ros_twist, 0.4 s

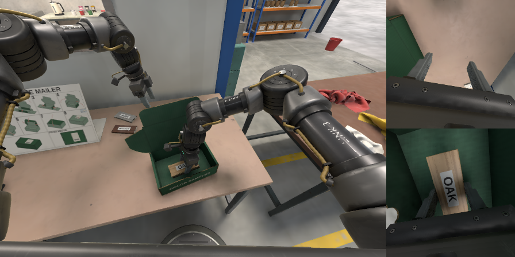R 424 45 31, -9 19 -98, 91 40 0, 55. L 641 205 218, 1 -21 -98, 100 4 0, 72. Base. Head 1 48. Camera 129 1 608, 67 1 -74, 2 -100 0

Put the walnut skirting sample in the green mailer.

right_twist: {linear: {x: 0.000, y: 0.000, z: 0.000}, angular: {x: 0.00, y: 0.00, z: 0.00}}
right_gripper: {position: 0.072}
left_twist: {linear: {x: 0.000, y: 0.000, z: 0.000}, angular: {x: 0.00, y: 0.00, z: 0.00}}
left_gripper: {position: 0.072}
cmd_vel: {linear: {x: 0.000, y: 0.000}, angular: {z: 0.000}}
head: {pan: 0.00, tilt: 0.00}
